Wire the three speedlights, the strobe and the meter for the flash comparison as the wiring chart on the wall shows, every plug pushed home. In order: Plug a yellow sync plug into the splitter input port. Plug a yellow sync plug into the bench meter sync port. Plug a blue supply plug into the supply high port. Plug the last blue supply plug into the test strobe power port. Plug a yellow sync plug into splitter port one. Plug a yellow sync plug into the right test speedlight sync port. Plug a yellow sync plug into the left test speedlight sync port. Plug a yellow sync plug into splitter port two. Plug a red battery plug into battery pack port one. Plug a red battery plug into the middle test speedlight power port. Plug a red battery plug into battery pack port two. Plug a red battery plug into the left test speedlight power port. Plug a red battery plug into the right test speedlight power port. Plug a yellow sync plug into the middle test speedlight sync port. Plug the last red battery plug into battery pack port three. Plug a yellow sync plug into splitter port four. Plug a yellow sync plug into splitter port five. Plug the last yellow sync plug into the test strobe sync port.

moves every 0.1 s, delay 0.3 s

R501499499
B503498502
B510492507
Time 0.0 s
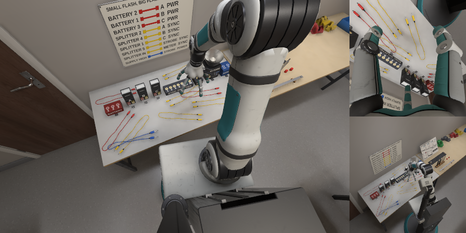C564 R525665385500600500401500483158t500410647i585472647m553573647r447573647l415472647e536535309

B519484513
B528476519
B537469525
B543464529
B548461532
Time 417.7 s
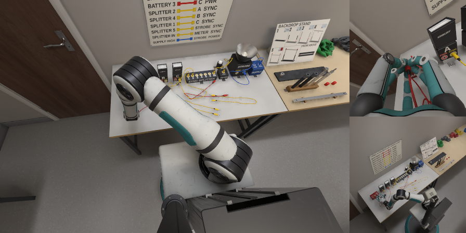C564 R428683399478516596509599486007t500488642i511497641m507509641r493509641l490497642e475579317

R530535513497502498500
R528535516498502499500
R526532520498503500500
R518522520t500520485i470510474m482476475r518476475l529509474
R508510519500501500500
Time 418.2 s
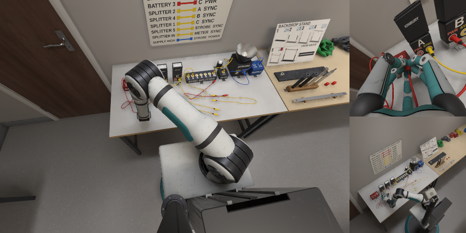C564 R445705407482523596514597480007t500488642i511497641m507509641r493509641l490497642e477591327

R502503511
hold
hold
R501498499
hold
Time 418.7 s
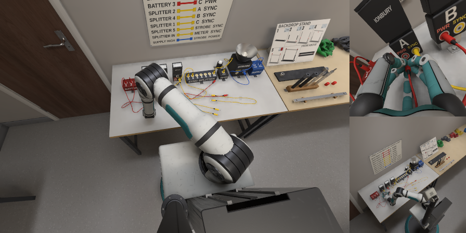C564 R451714415485524596513597478007t500488642i511497642m507509641r493508641l490496642e481601334

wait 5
R500499503501501501500
R499499506
R500499505
R501499504
R500499504
R500499504
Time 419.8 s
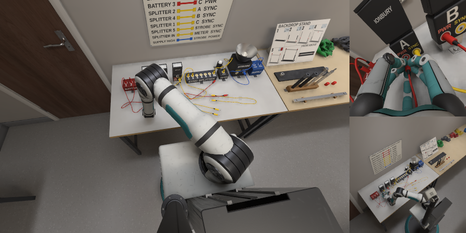C564 R451714417486523596512597479007t500488642i511497642m507509641r493508641l490496642e481602335

R501499504
R501499505
hold
hold
R501499503
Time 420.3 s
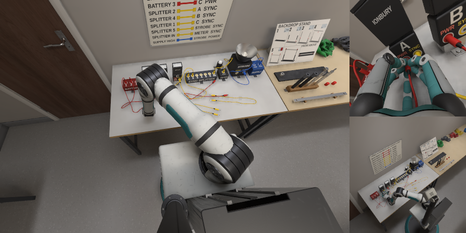C564 R450714419486523596513597479007t500488642i511497642m507509641r493508641l489496642e481603336

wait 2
R500499505
R500499508
R500499510
R500499512
R499499512
R499499512
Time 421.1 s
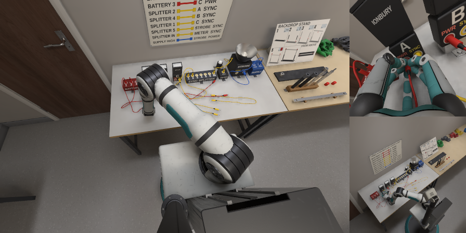C564 R450714420486523596513597479007t500488642i511497642m507509641r493508641l489496642e482603336

hold
hold
R500499507
R501499502
R502499499
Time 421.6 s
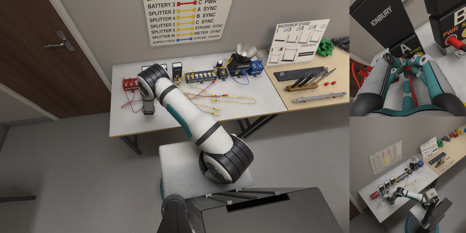C563 R449714422486523596513597479007t500488641i511497642m506509641r493508641l490497641e482604337

R502499498
R502499498
hold
hold
R502499501
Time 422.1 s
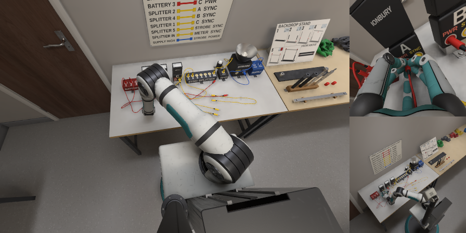C564 R450714420485523596513597479007t500488642i511497642m507509641r493508641l489496642e482603336

R501499504t500519487i473509477m484478478r517478478l527509477
Rt500514491i479507484m487483485r514483485l521507484
R501499502t500509494i484505489m491487490r510488490l516505489
R501499501t500507496i488504492m493490493r508491493l512504492
R501499500t500505497i490503494m495493495r506493495l510503494
R502499499t500504499i492503496m496495497r505495497l508503496
R502499498t500503499i494502497m496496498r504496498l506503497
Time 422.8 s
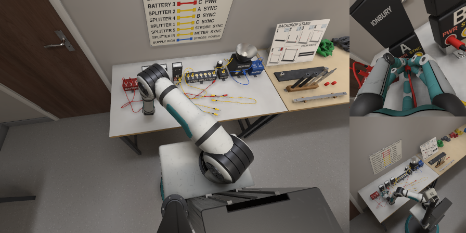C564 R450714421485523596513597479007t500487642i511496642m507509641r493508641l489496642e482603336

R502499494t500502499i495502497m497497498r504497498l505502497
R503499491t500502499i496502498m498498499r503498499l504502498
R504499486t500499500i499501499m500501500r501501500l501501499
R504499481t500496502i504499502m503504502r498504502l496499502
R504499480t500490503i511497503m507510503r494510503l490497503
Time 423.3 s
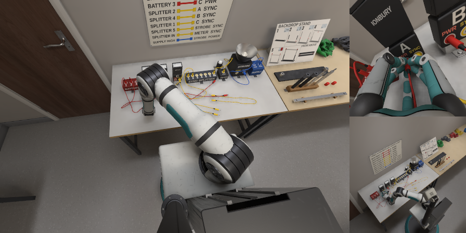C564 R450714420485523596512597479009t500486644i512496643m507509643r492509643l488496643e482603336

R504499483t500488502i514496503m509512503r491513503l487496503
R503499491t500491501r491513502
R501499497r493510501
hold
Rr497506501
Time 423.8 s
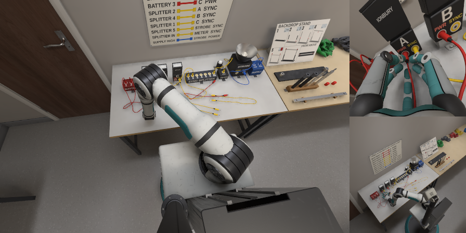C564 R452714412485523596512597479029t500476646i521493646m513518646r487518646l479493646e480601333

R500499498
R500493495
R500484492r499504501
R500472488r500501500
R500466486t500502500i498500500m499499500r500499500l502501500
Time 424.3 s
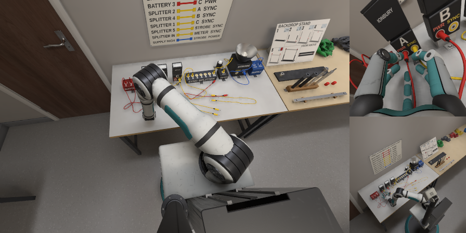C564 R451713412486523596512597479042t500472647i527492647m517523646r482524647l474491647e479600333

R501475490500499500500t500504500i496501500m497496500r503495499l504501499
R501490496500498500500t500504500r503495499
R501498500500498500500r503495500l502501500
R501499500r503496500
R501498499500500500500r503496500
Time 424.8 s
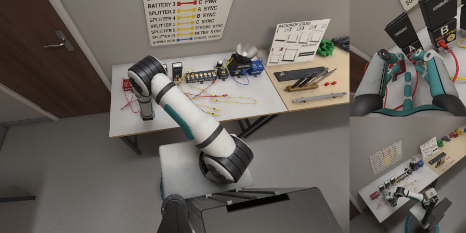C564 R451701406485523596513597479041t500474647i525492647m516522647r481526647l475492647e480588329

hold
R501499499
B499495500
B496485500
B493474500
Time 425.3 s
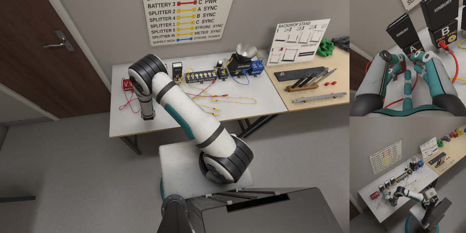C564 R451701406483523596513597479032t500476647i523492647m514519646r486520647l477493647e480587329

B490463499
B488453499
B485446499
B484441499
B483437499
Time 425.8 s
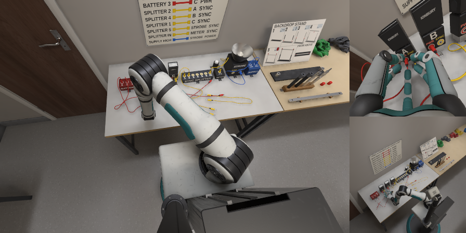C564 R452701406483523596513597479031t500476647i523493647m514519646r486519647l477493647e481587329

B483436499
B483437499
B484440499
B485445499
B487452499
